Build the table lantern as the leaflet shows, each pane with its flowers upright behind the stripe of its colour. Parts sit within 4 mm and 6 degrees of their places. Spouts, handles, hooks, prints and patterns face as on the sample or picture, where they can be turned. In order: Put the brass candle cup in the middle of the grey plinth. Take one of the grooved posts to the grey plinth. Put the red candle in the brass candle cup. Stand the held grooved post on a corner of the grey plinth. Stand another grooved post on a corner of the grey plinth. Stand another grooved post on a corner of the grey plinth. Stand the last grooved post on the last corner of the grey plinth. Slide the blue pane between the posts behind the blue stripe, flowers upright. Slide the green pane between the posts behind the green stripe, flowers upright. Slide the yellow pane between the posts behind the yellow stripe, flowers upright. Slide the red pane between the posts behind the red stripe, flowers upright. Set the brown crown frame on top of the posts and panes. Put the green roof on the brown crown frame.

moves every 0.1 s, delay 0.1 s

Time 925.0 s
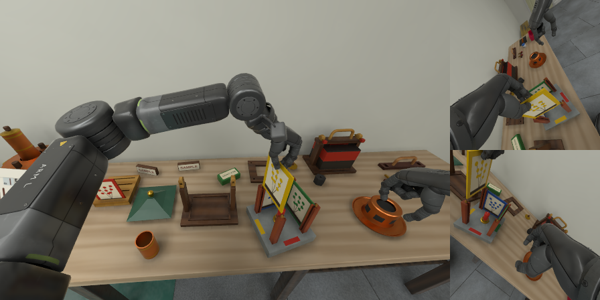C537 R601591311501600499477501597026t515519624i515575625m506543574r490540566l479539559e635559218 L536580336503600500404503471000t514461624i523446625m506446625r490457556l478459551e434547324

hold
hold
L499500499501501500500
L499502500
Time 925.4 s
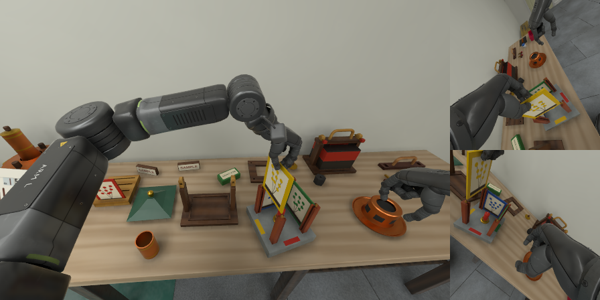C537 R601591311500600499477501597026t515519624i515575625m506543574r490540566l479539559e635559218 L536581336503600500404503471000t514461624i523446625m506446625r490457556l478459551e434547324

L499503500
L499503499
L499504499
L499506499
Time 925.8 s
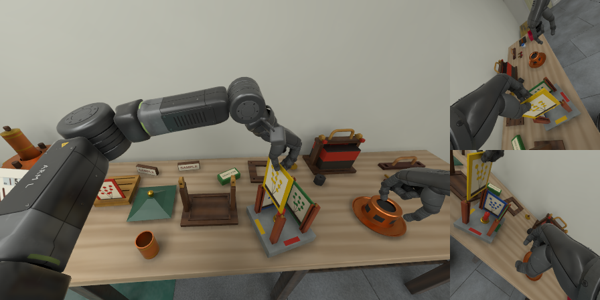C537 R601591311501600499477501597026t515519624i515575625m506543574r490540566l479539559e635559218 L536582336503600501404503472000t514461624i523446625m506446625r490457556l478459551e434548324

L499507499
L499506499
L499504499
hold
